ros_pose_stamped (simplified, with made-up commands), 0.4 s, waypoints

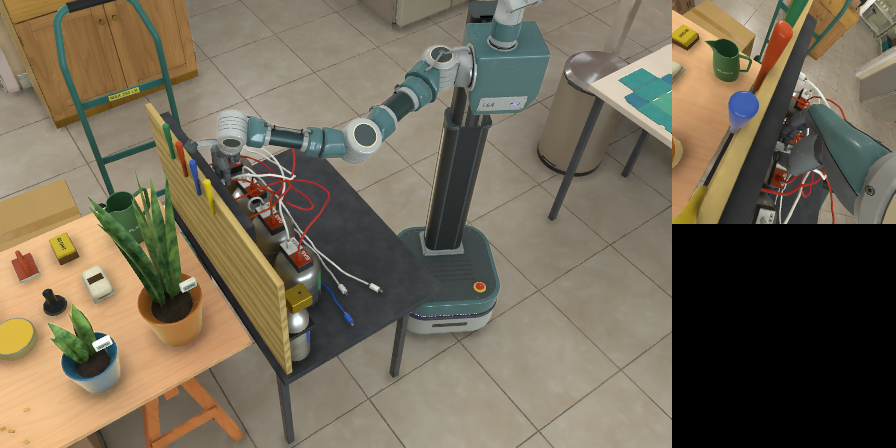R 292 -759 1079, 23 4 -97, -90 -36 -23, 8, tips 15 32 124, 26 56 126, 9 54 126, -10 41 57, -22 41 52. Base. Camera 1502 -561 2334, -64 5 -77, 7 100 1
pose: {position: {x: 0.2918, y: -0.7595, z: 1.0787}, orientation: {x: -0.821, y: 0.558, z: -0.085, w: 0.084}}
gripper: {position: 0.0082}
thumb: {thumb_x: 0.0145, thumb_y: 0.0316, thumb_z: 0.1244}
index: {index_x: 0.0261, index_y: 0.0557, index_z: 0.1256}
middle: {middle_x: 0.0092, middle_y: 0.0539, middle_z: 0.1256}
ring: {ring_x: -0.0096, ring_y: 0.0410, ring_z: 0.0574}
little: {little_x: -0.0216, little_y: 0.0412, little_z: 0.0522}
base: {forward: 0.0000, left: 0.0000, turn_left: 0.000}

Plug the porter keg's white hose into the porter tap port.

pose: {position: {x: 0.2995, y: -0.7648, z: 1.0806}, orientation: {x: -0.823, y: 0.554, z: -0.090, w: 0.083}}
gripper: {position: 0.0000}
thumb: {thumb_x: 0.0186, thumb_y: 0.0632, thumb_z: 0.1109}
index: {index_x: 0.0204, index_y: 0.0390, index_z: 0.1185}
middle: {middle_x: 0.0048, middle_y: 0.0373, middle_z: 0.1168}
ring: {ring_x: -0.0102, ring_y: 0.0435, ring_z: 0.0553}
little: {little_x: -0.0214, little_y: 0.0415, little_z: 0.0514}
base: {forward: -0.0002, left: 0.0002, turn_left: 0.001}
